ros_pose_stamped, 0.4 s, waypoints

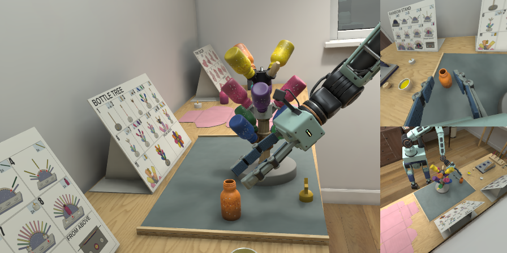R 416 504 111, 58 58 -57, 71 -70 1, 60. Base. Camera 58 1218 458, 55 -79 -28, -83 -55 -8
pose: {position: {x: 0.4159, y: 0.5036, z: 0.1111}, orientation: {x: -0.818, y: -0.343, z: -0.427, w: 0.175}}
gripper: {position: 0.0600}
base: {forward: 0.0000, left: 0.0000, turn_left: 0.000}

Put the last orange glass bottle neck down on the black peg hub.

pose: {position: {x: 0.4365, y: 0.5250, z: 0.0542}, orientation: {x: -0.816, y: -0.342, z: -0.430, w: 0.178}}
